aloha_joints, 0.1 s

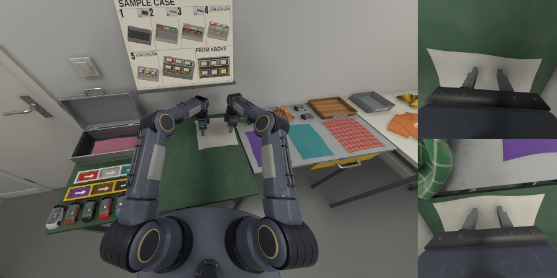R joints -2 74 10 39 -31 72 -83, 673 -137 18, 0 0 -100, -99 -16 0, 44. L joints -10 75 11 44 -32 70 -54, 645 43 20, 0 0 -100, 99 16 0, 44. Torso joints 499. Base. Head 0 52. Camera 50 0 705, 61 0 -79, 0 -100 0
[-0.178, 1.309, 0.195, 0.764, -0.565, 1.218, -0.936, 0.40, -0.038, 1.298, 0.178, 0.673, -0.546, 1.256, -1.446, 0.40, 0.499, 0.000, 0.000, 0.000, 0.001, 0.909]

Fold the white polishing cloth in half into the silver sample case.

[-0.180, 1.312, 0.194, 0.761, -0.565, 1.218, -0.935, 0.40, -0.036, 1.294, 0.177, 0.681, -0.547, 1.252, -1.445, 0.40, 0.499, 0.000, 0.000, 0.000, 0.001, 0.909]
